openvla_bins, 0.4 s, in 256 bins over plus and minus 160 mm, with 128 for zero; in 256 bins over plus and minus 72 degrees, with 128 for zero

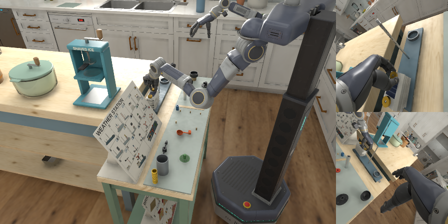R 211 -493 1608, -15 81 57, -97 0 -25, 96, tips 15 -12 123, 21 106 124, 4 106 125, -13 107 122, -28 104 102. L -85 -137 1486, 2 80 60, 46 53 -71, 14, tips 20 -33 124, 23 -63 125, 4 -61 124, -9 -41 57, -21 -41 52. Base. Camera 1705, -2 -80 -61

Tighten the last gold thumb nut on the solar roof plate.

128 128 128 128 128 128 255 128 128 128 128 128 128 128 128 128 128 128 128 128 128 128 128 128 128 129 150 144 0 127 128 129 128 128 128 128 128 128 127 127 127 128 127 127 128 128 128
